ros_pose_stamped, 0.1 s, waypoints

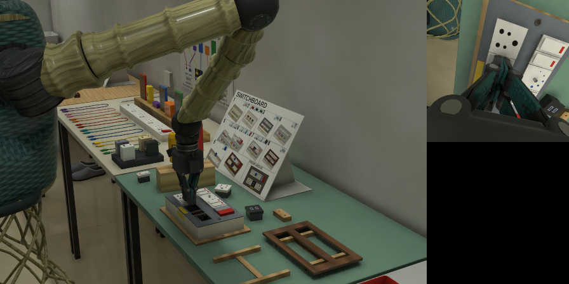R 512 -196 76, 0 0 -100, 98 -22 0, 0. Base. Camera -431 -1473 789, 60 73 -32, 77 -64 -2
pose: {position: {x: 0.5124, y: -0.1957, z: 0.0763}, orientation: {x: -0.780, y: -0.625, z: -0.003, w: 0.001}}
gripper: {position: 0.0000}
base: {forward: 0.0000, left: 0.0000, turn_left: 0.000}

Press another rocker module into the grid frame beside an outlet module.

pose: {position: {x: 0.5135, y: -0.1960, z: 0.0761}, orientation: {x: -0.782, y: -0.623, z: -0.001, w: -0.002}}
gripper: {position: 0.0001}
base: {forward: -0.0001, left: 0.0000, turn_left: 0.000}
